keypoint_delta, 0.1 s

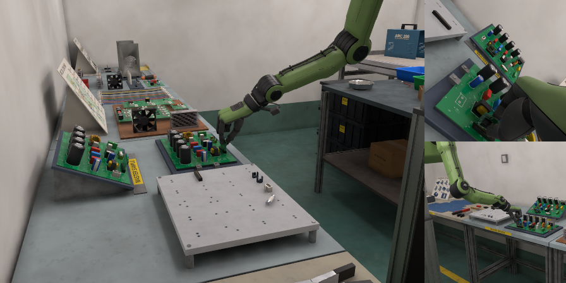R 32 401 1163, -25 95 20, -94 -19 -26, 0, tips 15 39 125, 16 54 126, 6 45 63, -10 43 56. Base. Camera 414, -1 33 94, 100 2 0

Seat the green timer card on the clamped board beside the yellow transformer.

R500504502500500500500500500t504515495i502485494m500500500r500500500 B500500500
